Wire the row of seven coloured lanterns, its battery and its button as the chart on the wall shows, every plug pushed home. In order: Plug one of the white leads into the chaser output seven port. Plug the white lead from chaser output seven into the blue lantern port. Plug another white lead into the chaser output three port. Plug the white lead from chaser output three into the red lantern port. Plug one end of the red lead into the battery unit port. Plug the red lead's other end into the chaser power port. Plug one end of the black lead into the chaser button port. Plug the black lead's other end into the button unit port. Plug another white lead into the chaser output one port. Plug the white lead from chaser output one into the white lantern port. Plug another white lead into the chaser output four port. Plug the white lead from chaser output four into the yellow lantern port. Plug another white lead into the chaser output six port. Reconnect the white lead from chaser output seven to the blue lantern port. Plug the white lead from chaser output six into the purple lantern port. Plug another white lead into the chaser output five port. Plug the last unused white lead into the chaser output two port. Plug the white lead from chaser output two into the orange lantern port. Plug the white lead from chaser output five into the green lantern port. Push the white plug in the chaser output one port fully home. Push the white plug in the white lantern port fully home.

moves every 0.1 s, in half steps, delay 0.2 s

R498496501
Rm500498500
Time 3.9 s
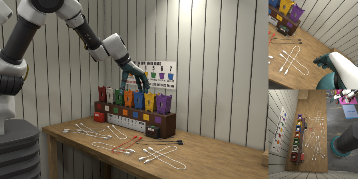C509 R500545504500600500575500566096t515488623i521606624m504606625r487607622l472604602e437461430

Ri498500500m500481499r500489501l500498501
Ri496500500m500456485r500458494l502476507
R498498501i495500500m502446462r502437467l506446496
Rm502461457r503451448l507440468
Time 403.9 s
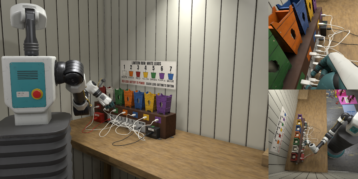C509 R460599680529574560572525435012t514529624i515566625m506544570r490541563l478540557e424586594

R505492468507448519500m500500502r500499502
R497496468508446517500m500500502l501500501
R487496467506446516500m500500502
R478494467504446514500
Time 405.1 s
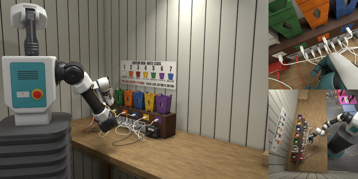C509 R445594660442565548581551529011t515529624i515566625m506544574r490541566l478539560e467595563

hold
hold
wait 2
R498498501
hold
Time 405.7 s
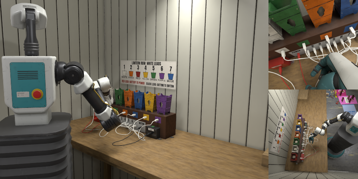C509 R445594660440565547580551531011t515529624i515566625m506544574r490541566l478539560e469594562

R498496501
hold
hold
B501500500
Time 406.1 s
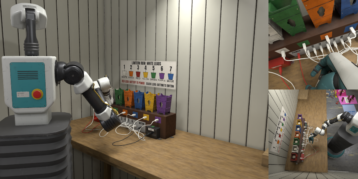C509 R445594660440565547580551531011t515529624i515566625m506544574r490541566l478539560e468595563

B506504500
B515512500
B525520500
B533526500
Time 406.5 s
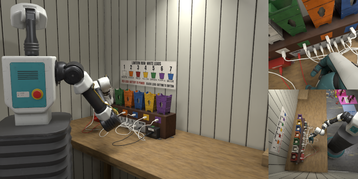C509 R445594661440565547580551531011t515529624i515566625m506544574r490541566l478539560e465595565

B539531500
B541532501
B540531501
B534526500
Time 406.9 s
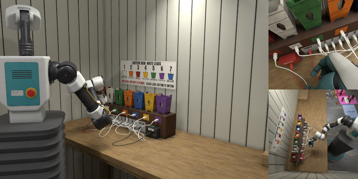C509 R428594674440565547580551531011t515529624i515566625m506544574r490541566l478539560e449595580

B527521500
B518514500
hold
hold
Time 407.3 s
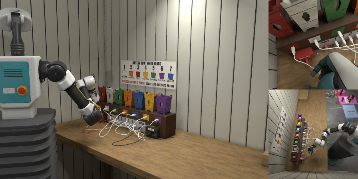C509 R415594687440565547580551531011t515529624i515566625m506544574r490541566l478539560e440594589

hold
hold
hold
hold
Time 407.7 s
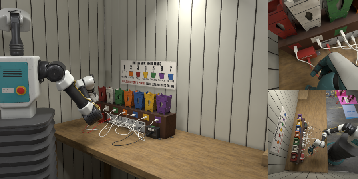C509 R416594686440565547580551531011t515529624i515566625m506544574r490541566l478539560e439594589

hold
hold
hold
R512502489502514492500
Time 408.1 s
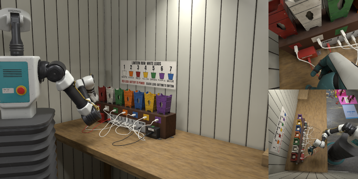C509 R414594687440565547580551531011t515529624i515566625m506544574r490541566l478539560e438595590

R523508480505530483500
R529512471505540476500
R535516464504548472500
R536516463505552470500
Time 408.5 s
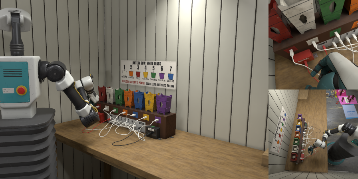C509 R419596684453568556588544520011t515529624i515566625m506544574r490541566l478539560e429600587

R535516460505552470500
R530516461503552470500
R526516462501552467500
R520520466499552466500
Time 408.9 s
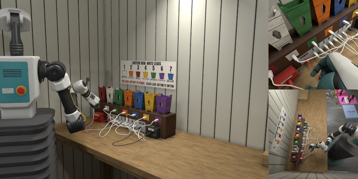C509 R429600677492572569596524486011t515529624i515566625m506544574r490541566l478539560e410607582

R515528471498550464500
R507540477496548463500
R502552486496544463500
R506562500496534470500
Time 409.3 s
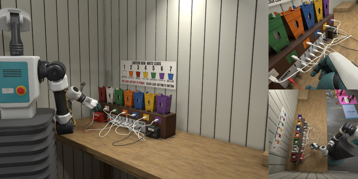C509 R435606670536569562587499451011t515529624i515566625m506544574r490541566l478539560e397608581

R514568515498524479500
R531552524499512489500
R542536527499504498500
R543522525
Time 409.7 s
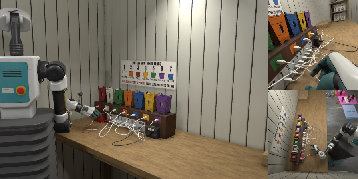C509 R439619670562561549571482432011t515529624i515566625m506544574r490541566l478539560e397607587

R537514523
R529508521
R526504518
R524502517
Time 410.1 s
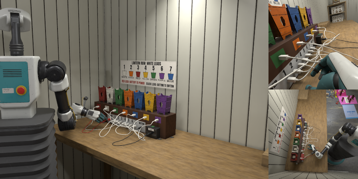C509 R448625676563561549571481432011t515529624i515566625m506544574r490541566l478539560e402605592

R523502515
R518502511
R512500508
hold
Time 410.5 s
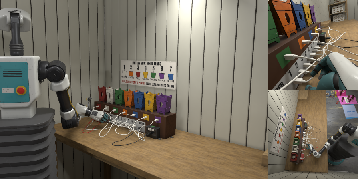C509 R453626680563561549571481432011t515529624i515566625m506544574r490541566l478539560e405603596

R500496500
hold
hold
hold
hold
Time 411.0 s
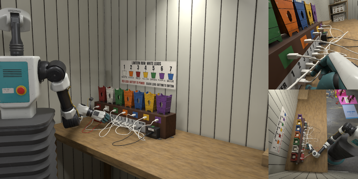C509 R455626681563561549571481432011t515529624i515566625m506544574r490541566l478539560e406603596

R499496498
R497496495
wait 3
R505500504501500498500
R510502509
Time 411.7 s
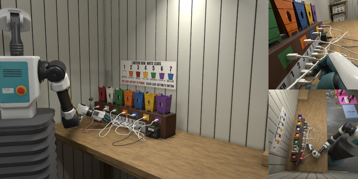C509 R455626681563561549571481432011t515529624i515566625m506544574r490541566l478539560e406603596

R513504512
R511504514
R509504511
R510504509
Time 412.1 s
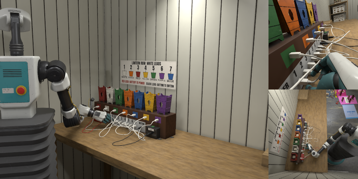C509 R457628684563560549571481432011t515529624i515566625m506544574r490541566l478539560e407601599

R508504509
R506502508
hold
hold
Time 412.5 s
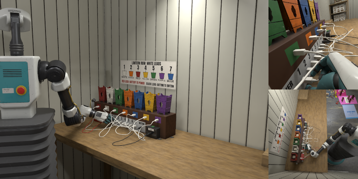C509 R459629686563560549571481432011t515529624i515566625m506544574r490541566l478539560e407600602

hold
Rt500504500i500495500
hold
Rt500504500i500495500
Rt500504500i500495500
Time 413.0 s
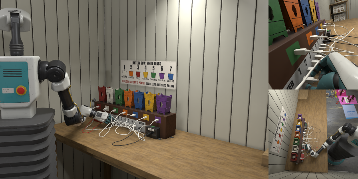C509 R459629686563560549571481432007t515531624i515562625m506544574r490541566l478539560e407600602

Rt500504500i500496500
Rt500504500i500500499
Rt501500500i500497499
Rt501505498i502491498m500500499r500500499l500500499
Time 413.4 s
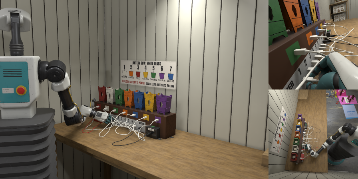C509 R459629686563560549571481432002t515535625i515561626m506544574r490541566l478539560e407600602

Rt501510496i502486496m500500497r500500497l501500497
Rt501513496i503484495
Rm500500497r500500497l501501497
Rm500500497r500500497
Rt501513496m500500497l500500498
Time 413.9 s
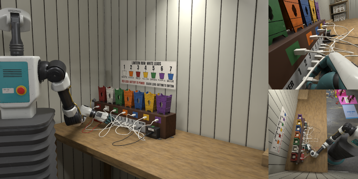C509 R460629686563560549571481432000t515536624i516558626m506544571r490540563l479539557e407600602

Rm500500497r500500497l500500498
hold
Ri502484495m500500497r500501497l500501498
hold
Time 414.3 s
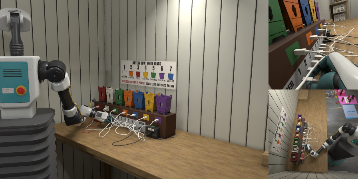C509 R459629686563560549571481432000t515536624i517558626m506544568r490540560l479540554e407600602

R500496500t502520493i503478491m500500497l500501498
R501498502t502525490i504473487m500501498r500501499
R501498504i505473487m500501498l500501499
R502496507t503525489r499501499
Rr499501499
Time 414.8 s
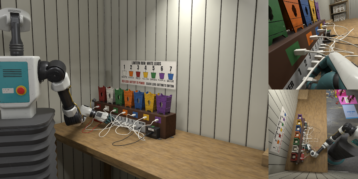C509 R460630686563560549571481432000t515536624i516557626m507545564r490542557l478541551e407600602

hold
hold
R502498507
R504498509
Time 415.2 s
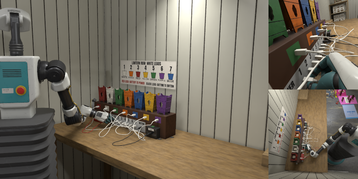C509 R460629686563560549571481432000t514537624i516557626m507545563r490543556l478542551e407599602

R505498510
R505498512
hold
R505498510
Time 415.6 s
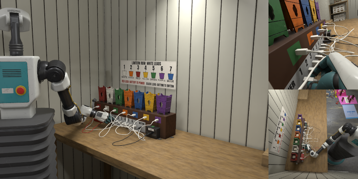C509 R460629687563560548570481432000t513537624i516558626m507545563r490543556l478542551e407599603

hold
hold
R501498502t505523490
R497496495500500500500t505516494i504480492m500500502r500500502l500499501
Rt503502499i501495497m500499503r501497504l501498505
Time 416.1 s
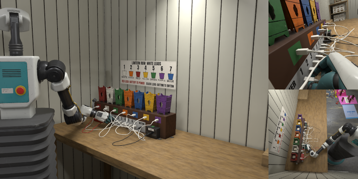C509 R460629687563560549571481432000t513537623i516558626m507545563r490543556l478542551e407599603

R499496498t502493501i499506499m500499509r500498508
Rt501491500i497508499m500499507l501499506
Rt501491501i498508500m500501504r500500504
R492492491t500496500m500500502r500500502l500499502
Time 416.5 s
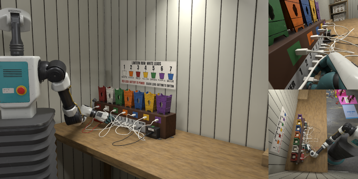C509 R460629687563561548570481432007t515531624i516562625m507544571r490540564l479539557e407599602

R487490486i499503500m500500502l500500501
R483486480t500501500r500500501l500500501
R476484474m500500501
R465484469
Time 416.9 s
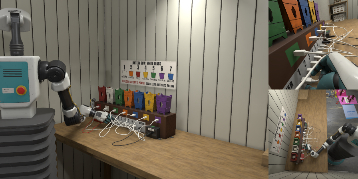C509 R458628684563561548570481432013t515528624i515568625m507544573r490540566l479539559e407601600

R456482466i500499500
R448478464i500498500
R442474464501500502500
R439458480502500507500
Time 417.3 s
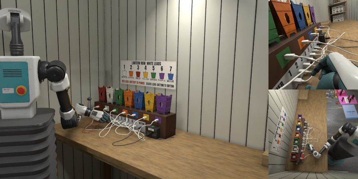C509 R449624677563561548571481432013t515528624i515567625m507544574r490540566l479539560e402604593

R442440498503498511500i500499500
R448430514504498514500
R457430525504498516500
R472430538504498516500
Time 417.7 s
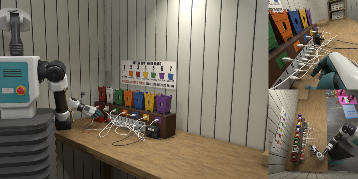C509 R436613676558564551573488432012t515528624i515566625m507544574r490540566l479539560e395605593

R488436549504498514500
R501448554503498511500
R506464552502500509500
R512488539503500505500
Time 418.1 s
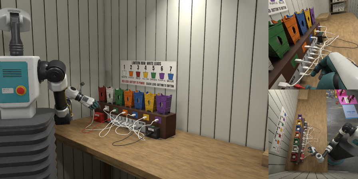C509 R433600686550569553574498433012t515528624i515566625m507544574r490540566l479539560e392598605

R517506528
R519512520
R516510515
R513508512
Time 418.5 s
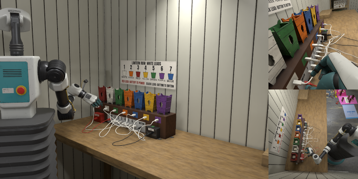C509 R436601694548569553574500433012t515528624i515566625m507544574r490540566l479539560e395594611

R508506509
R503502505
hold
hold
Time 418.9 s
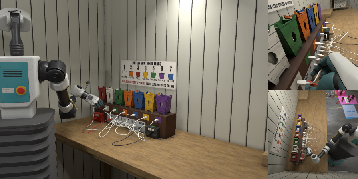C509 R439603697548569554574500433012t515528624i515566625m507544574r490540566l479539560e396593612

hold
R504502501
R510508509
R511512512
R510512509
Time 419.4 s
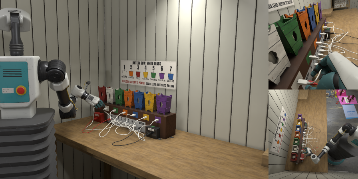C509 R440604698548569554574500433012t515528624i515566625m507544574r490540566l479539560e397593613

R508510509
R506508508
R505506506498498499500
R505504504
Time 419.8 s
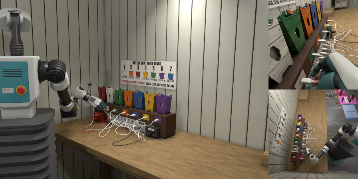C509 R442608700548569554574500433012t515528624i515566625m507544574r490540566l479539560e398592614

R502502501500500500500
hold
hold
hold
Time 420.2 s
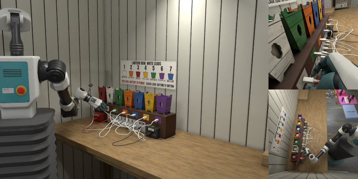C509 R443609701548570553575500434012t515528624i515566625m507544574r490540566l479539560e398591615

Rt500505500i501496500
R499496498
Rt500505500i500496500
Rt500504500i500496500
Rt500504500i500496500
Rt500504500i501495500
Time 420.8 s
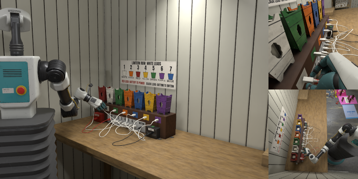C509 R443609701548570553575500434005t515533624i516561625m507544574r490540566l479539560e398591615

Rt500501500i500499500
Rt500505498i501494498r500500499l500500499
Rt501511496i502489496m500500497r500500497l501500497
Rt501513495i502487495
Rm500500497r500500497l501501497
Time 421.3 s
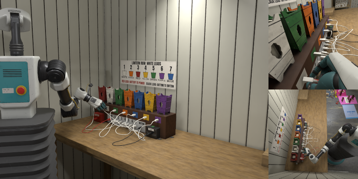C509 R443609701548570553575500433001t515536624i516559626m507544574r490540565l478539559e398591615

Rt501513496i502487496m500500497r500500497
Rm500500497r500500497l500500498
Rm500500497r500500497l500500498
hold
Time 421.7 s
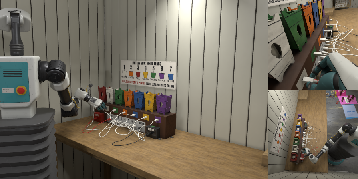C509 R443609701548570553575500433000t515536624i516558625m507544569r490540561l479540555e398591615

Ri502487495m500500497r500501497l500501498
hold
R498496499t502519493i503481492m500500497l500501498
R499496502t503524490i504477490r500501499
R499496504t504525489i505476489m500501498l500501499
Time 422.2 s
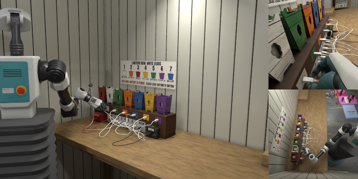C509 R443609701548570553575500433000t515537624i516558625m507544565r490541557l478541552e398591615

R501496504r499501499
R503496505i504475489r499501499
hold
hold
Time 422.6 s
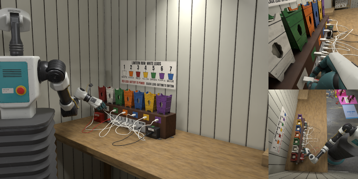C509 R443609702548570553575499433000t515538624i516558625m507545563r490542556l478542551e398591616

R504496507
R505496510
R505496512
R507496512t506522491r500501499
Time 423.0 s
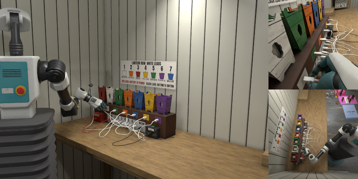C509 R443609702548570553574499433000t514539623i517559626m507545563r490542556l478542551e398590616

hold
hold
hold
R505498512
